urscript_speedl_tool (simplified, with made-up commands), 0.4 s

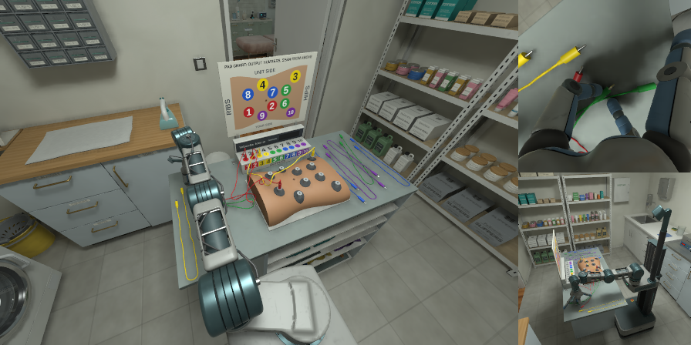R -285 672 598, 0 100 1, 79 -1 62, 19, tips 0 -19 157, 124 0 138, 0 19 157, -124 0 138. Base. Camera 1569, 0 71 70, 100 0 0

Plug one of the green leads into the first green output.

speedl(in_tool([0.000, -0.008, 0.000, 0.00, 0.00, 0.00]), a=5)
rq_move(246)
set_thumb([0.000, 0.018, -0.001])
set_index([0.000, 0.000, 0.000])
set_middle([0.000, -0.020, 0.000])
set_ring([0.000, 0.000, 0.000])
set_base([0.000, 0.000, 0.000])
